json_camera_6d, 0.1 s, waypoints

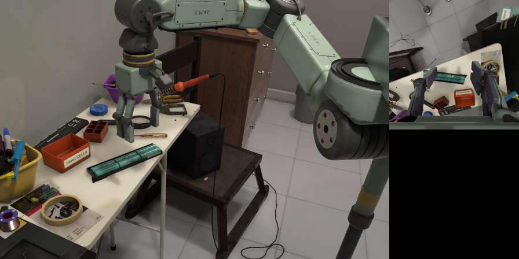R -120 -7 805, -5 87 49, -65 35 -68, 73. Camera 586, 6 -86 -50
{"arm": {"position": [-0.120, -0.007, 0.805], "rotation": [0.759, 0.357, -0.545, -0.649, 0.346, -0.677], "gripper": 0.073}}

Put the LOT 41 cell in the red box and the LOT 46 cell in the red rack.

{"arm": {"position": [-0.204, 0.057, 0.872], "rotation": [0.554, 0.445, -0.703, -0.830, 0.228, -0.510], "gripper": 0.073}}
